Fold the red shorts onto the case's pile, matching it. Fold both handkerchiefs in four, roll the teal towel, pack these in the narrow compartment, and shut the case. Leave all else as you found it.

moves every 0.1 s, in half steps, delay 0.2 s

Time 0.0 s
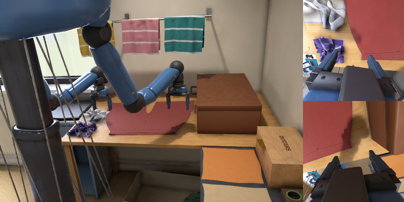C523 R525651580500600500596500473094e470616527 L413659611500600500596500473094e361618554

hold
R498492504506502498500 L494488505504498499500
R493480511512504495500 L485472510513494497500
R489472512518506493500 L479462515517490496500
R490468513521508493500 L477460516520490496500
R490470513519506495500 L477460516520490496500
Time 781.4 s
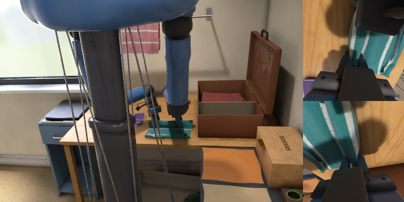C523 R530687596526596497516499599028e521620519 L495687602519598496484500401029e428621548

R500500500500500500497
hold
L500498497500500500497
hold
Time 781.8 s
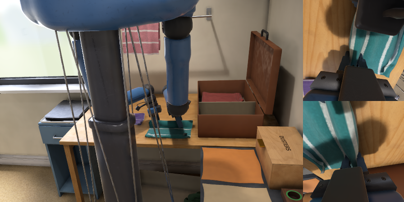C523 R530687596526596497516499599017e521620519 L495687602519598496484500401026e428621548

L500500500
R500500500500500500497 L500500500500500500497
R500498500
R500498500500500500496 L500498500
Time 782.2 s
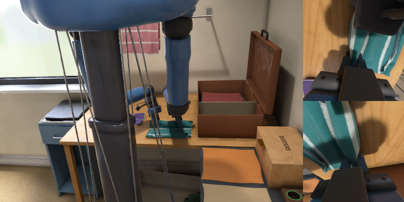C523 R530687596526596497516499599025e521620519 L495687602519598496484500401021e428621548

hold
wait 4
R500498500500500500497 L500500500500500500497
R500498500498500501496 L500498500500500500509
R500498500498500501509
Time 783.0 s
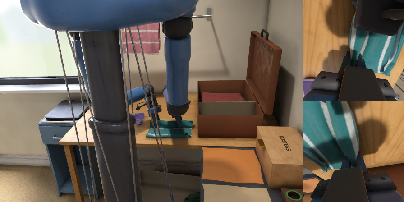C523 R530687596526596496516499599021e521620519 L495687602519598496484499401021e428621548

hold
R499498498 L499498498503500500497
R499498498500498500497
R500498500500498500509
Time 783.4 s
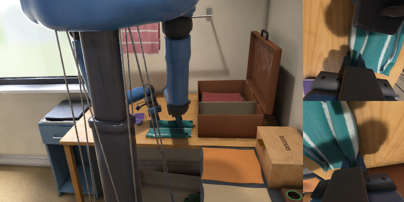C523 R530687596525597496516500599020e521620519 L495687602519598497484500401020e427621548

R500498500
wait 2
R500498500500500500497
R500498500500500500509
hold
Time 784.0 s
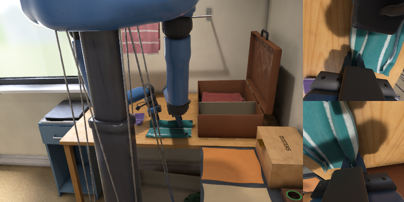C523 R530686596525597496515500599020e521620519 L495687602519598498484501401016e427621547

hold
R500500500500500500497
hold
hold
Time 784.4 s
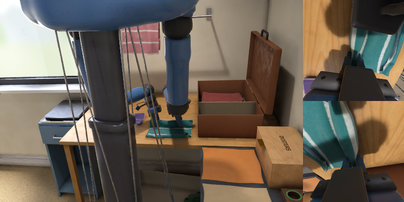C523 R530686596525597496515500599019e521620519 L495687602519598498484501401016e427621547

L500498500
R501498502500502500500 L501496502498500501500
hold
R503496503 L501496504
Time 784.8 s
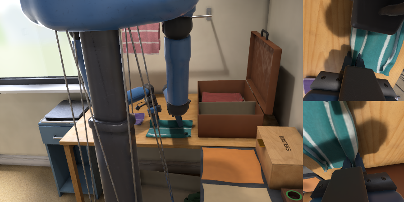C523 R530686596525597496516500599015e521620520 L495686602519598497484500401016e428621548

R501488507 L501486507
R502476512 L502474512
R503472513 L502472512
R502472512 L503470513
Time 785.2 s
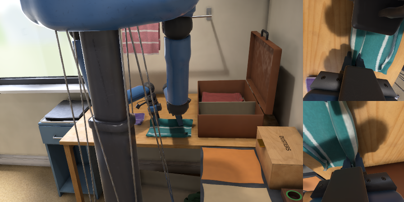C523 R530683598525597496516500599015e521619521 L496683603518598497484500401016e428621549

R502472514 L502470514
R502472514 L503472513
R501484507 L501484507
hold
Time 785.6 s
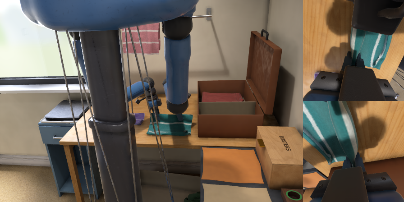C523 R531677601525597496516500599015e520619523 L496677606519598497484500401016e430620550

hold
hold
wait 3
R503482513 L503482513
R503464526 L503466526
